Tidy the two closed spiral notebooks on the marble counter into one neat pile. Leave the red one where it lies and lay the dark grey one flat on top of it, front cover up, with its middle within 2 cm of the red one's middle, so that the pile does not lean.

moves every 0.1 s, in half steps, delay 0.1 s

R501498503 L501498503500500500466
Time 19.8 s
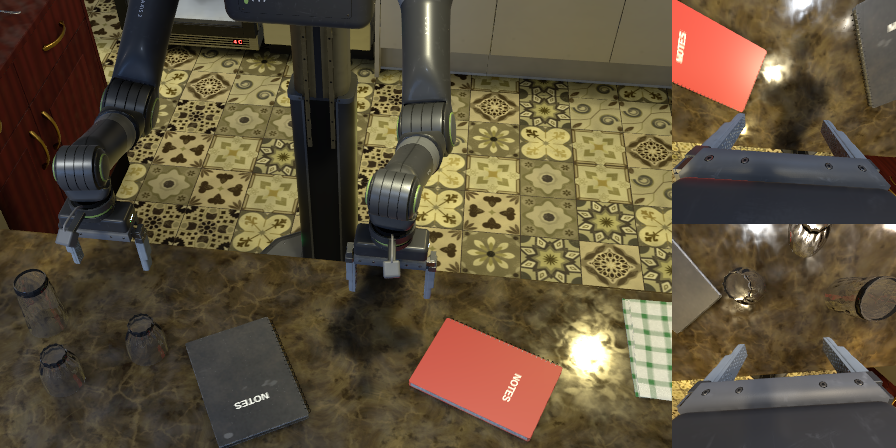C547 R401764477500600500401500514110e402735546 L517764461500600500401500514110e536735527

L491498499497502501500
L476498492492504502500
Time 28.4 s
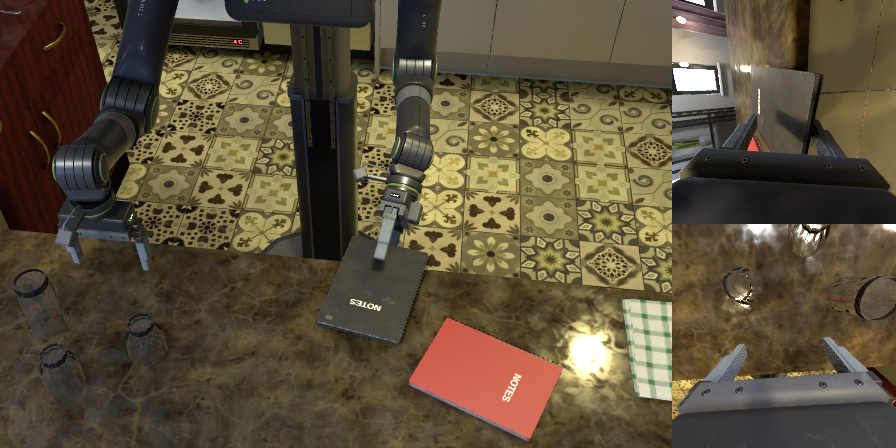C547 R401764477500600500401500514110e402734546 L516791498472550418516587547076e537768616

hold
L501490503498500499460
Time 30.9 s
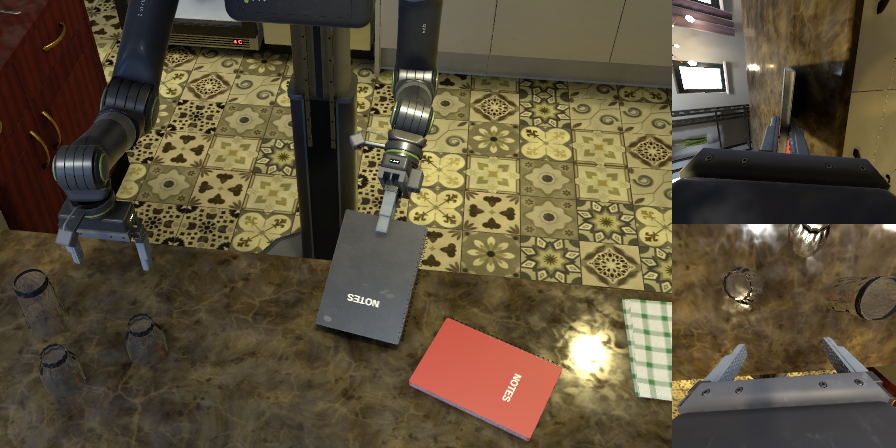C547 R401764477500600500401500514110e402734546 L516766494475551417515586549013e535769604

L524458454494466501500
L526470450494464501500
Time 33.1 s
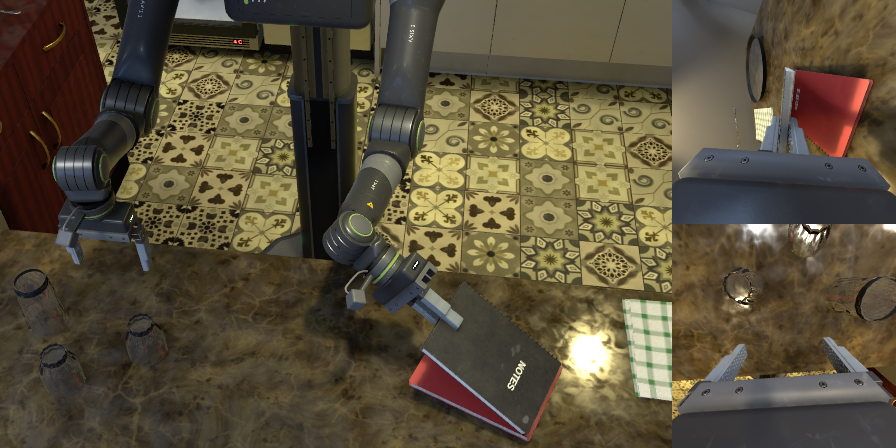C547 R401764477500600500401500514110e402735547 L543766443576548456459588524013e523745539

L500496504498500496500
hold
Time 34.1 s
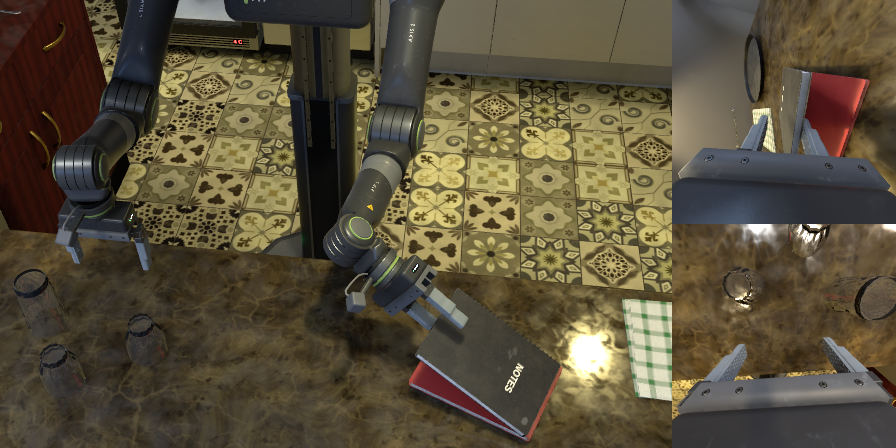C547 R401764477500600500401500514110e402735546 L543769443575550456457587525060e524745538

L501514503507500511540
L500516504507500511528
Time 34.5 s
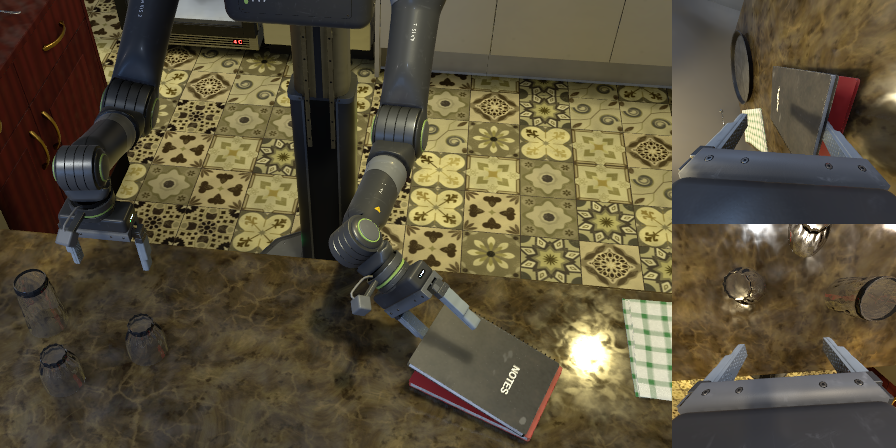C547 R401764477500600500401500514110e402735546 L543773443570558459450581529110e525744537

L493518507507500511500
L492516509506500509500
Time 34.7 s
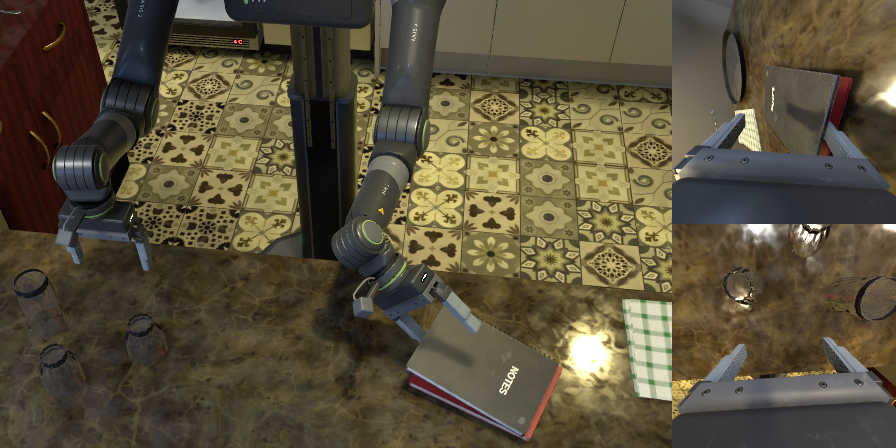C547 R401764477500600500401500514110e402735546 L542775444567562460446578531110e526744537

L491514511503500507500
L488514511502500504500
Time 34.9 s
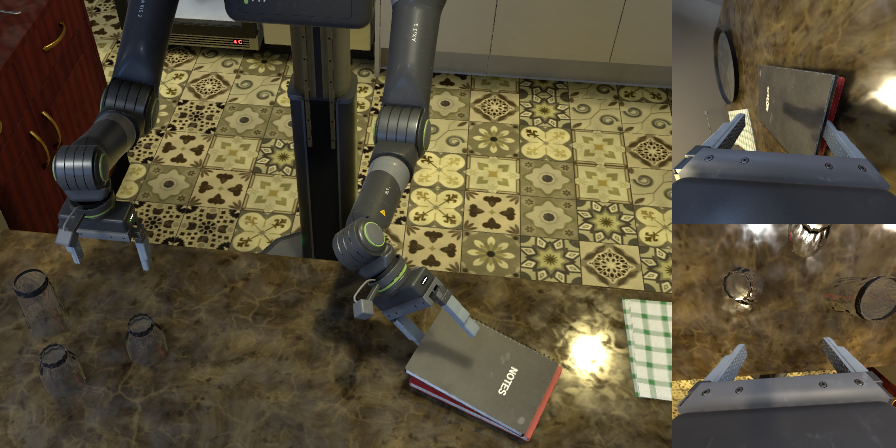C547 R401764477500600500401500514110e402735546 L541777444566565462444576533110e526744537

L484512514502500504500
L474502519
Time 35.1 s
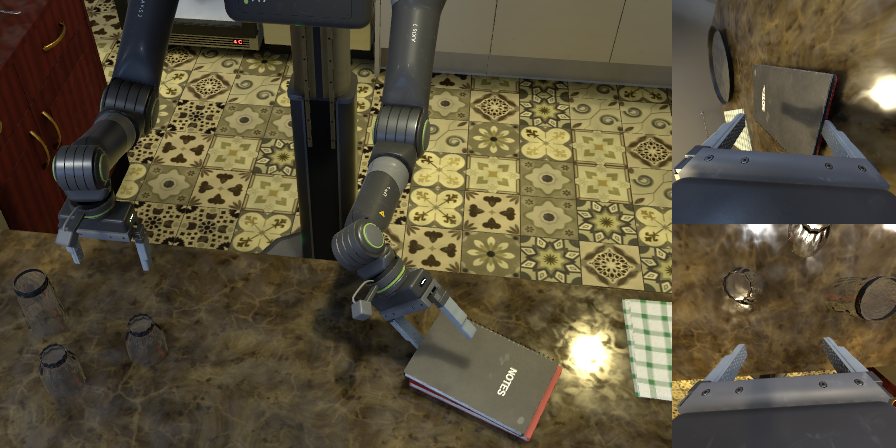C547 R401764477500600500401500514110e402735546 L540779445565566462443575534110e525744538

L463488526
L457462527
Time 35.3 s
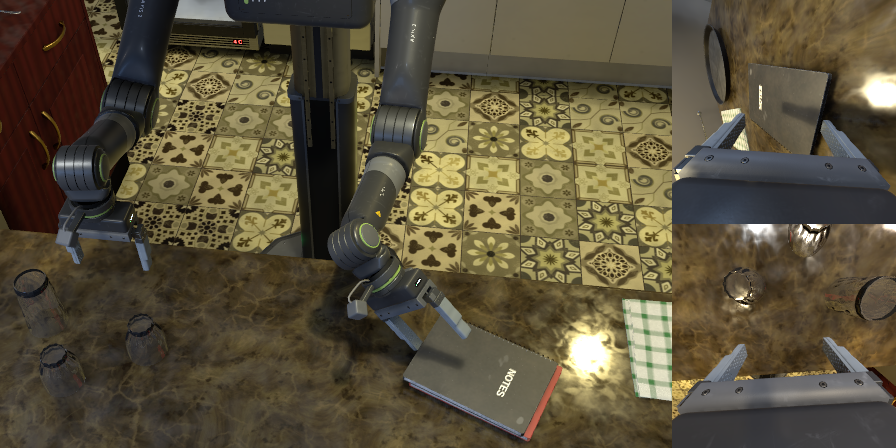C547 R401764477500600500401500514110e402735546 L536779447564567463442574534110e522746539

L457438527
L466422524
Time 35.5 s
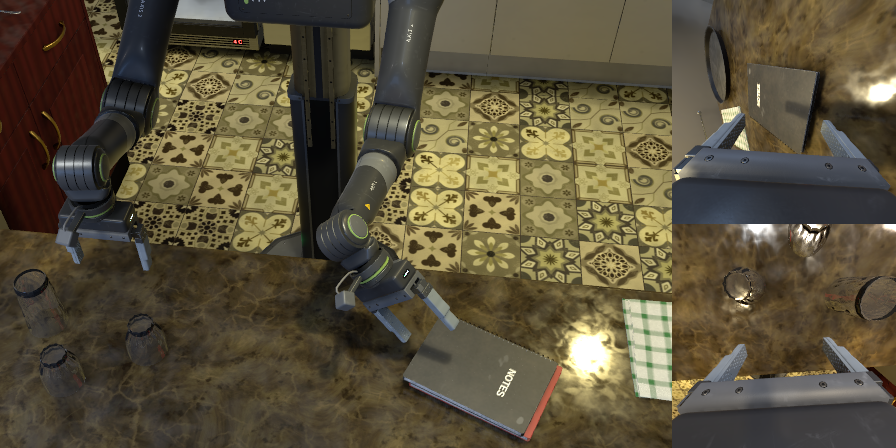C547 R401764477500600500401500514110e402735546 L530772451564567462442574534110e519746541

L479418518
L489436510
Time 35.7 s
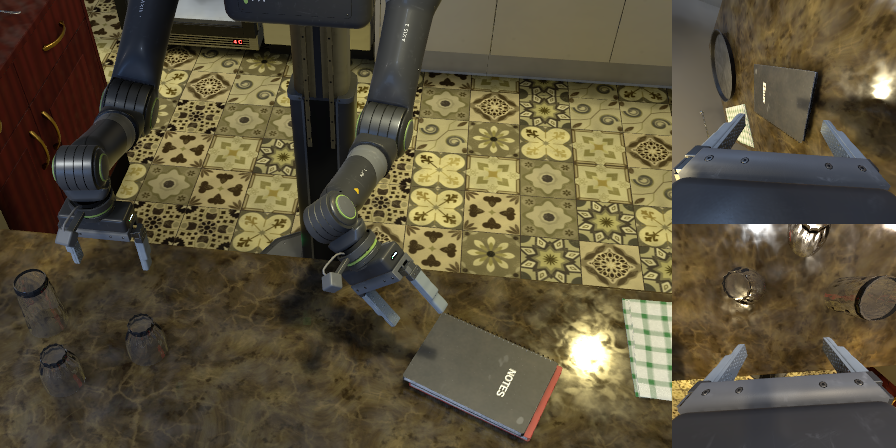C547 R401764477500600500401500514110e402735546 L528765452564567462442574534110e517745541

L497460505
L501482503
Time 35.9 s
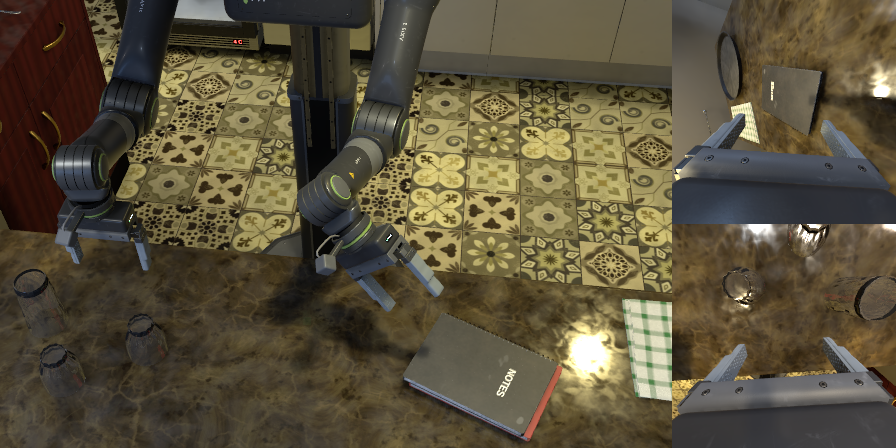C547 R401764477500600500401500514110e402735546 L527759453564567462442574534110e516744540

L503494502
hold
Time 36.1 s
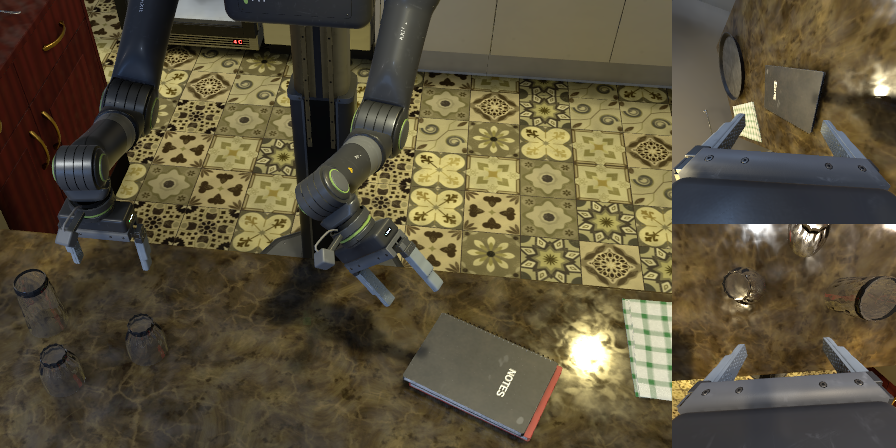C547 R401764477500600500401500514110e402735546 L527758453564567462442574534110e516744539

hold
hold
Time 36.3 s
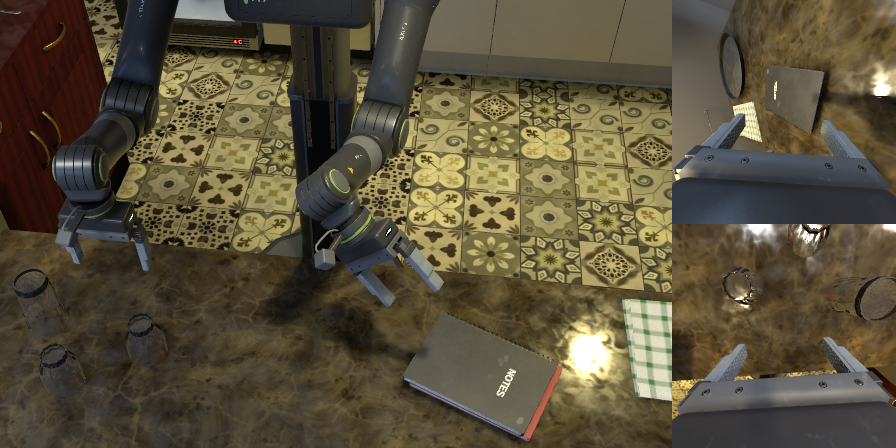C547 R401764477500600500401500514110e402735546 L527758453564567463442574534110e516744539

hold
L501498503
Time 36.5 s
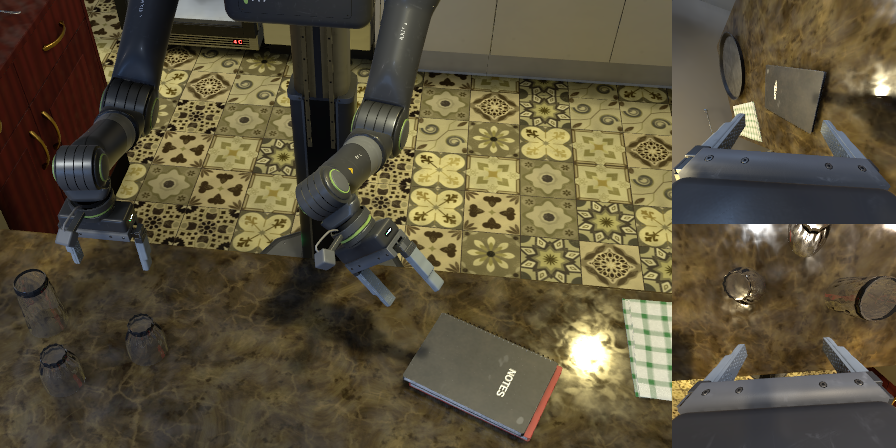C547 R401764477500600500401500514110e402735546 L527758453564567463442574534110e516744539

hold
hold
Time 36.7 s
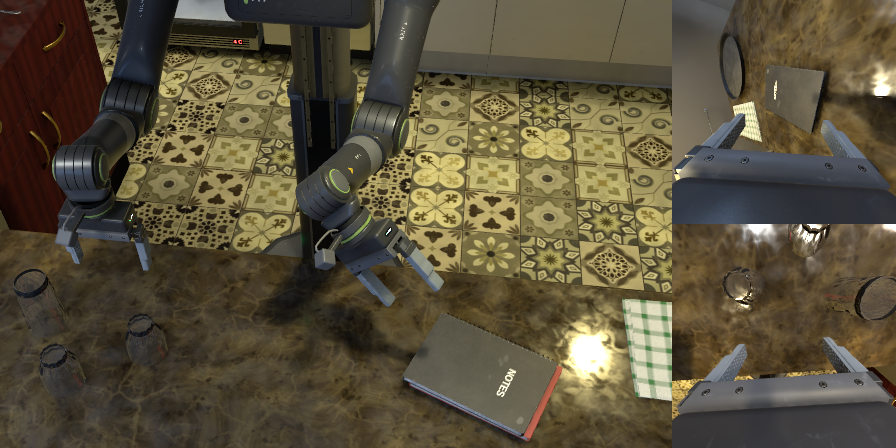C547 R401764477500600500401500514110e402735546 L527758453564567463442574534110e516744539

hold
hold
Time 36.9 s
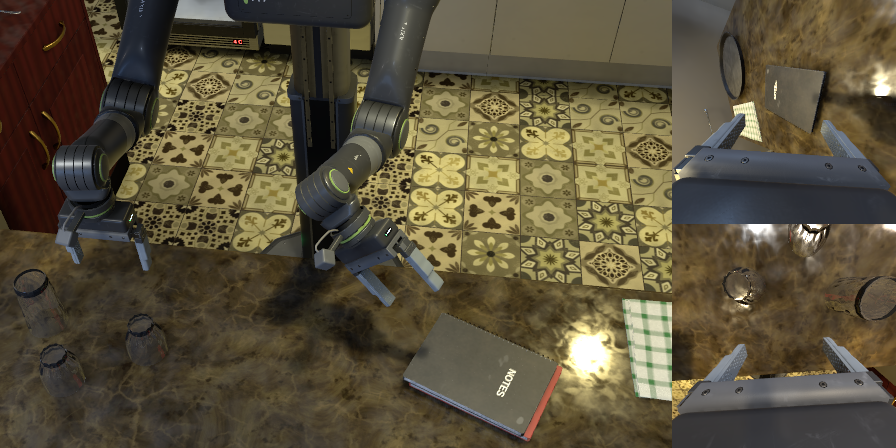C547 R401764477500600500401500514110e402735546 L527758453564567463442574534110e516744539

done
